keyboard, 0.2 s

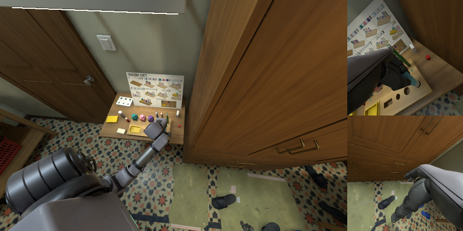R 310 772 -224, 0 100 0, 71 0 70, 96, tips 15 -12 123, 26 105 124, 5 106 125, -16 106 122, -40 102 103. L -64 743 326, 3 100 -1, -17 0 -98, 8, tips 14 -33 125, 21 -56 126, 5 -56 125, -12 -43 56, -28 -40 51. Base. Head 45 60. Camera 856, 0 87 50, 100 0 0

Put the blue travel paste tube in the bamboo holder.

L> f4 x8
